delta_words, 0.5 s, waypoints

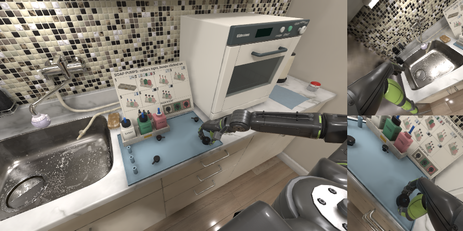R 160 530 427, 0 100 0, -63 0 77, 33, tips 16 24 124, 23 71 125, 6 72 125, -10 40 63, -21 39 57. L -532 135 20, 0 100 0, 47 0 -88, 96, tips 15 12 123, 21 -106 124, 4 -106 125, -13 -107 122, -28 -104 102. Base. Head -28 41. Camera 1404, 0 66 75, 100 0 0

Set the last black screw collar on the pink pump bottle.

R left 23 up 33 away 9 ccw 9 close 15t501516496i499491498m500491497r500500495l500501497 L right 0 B500500500
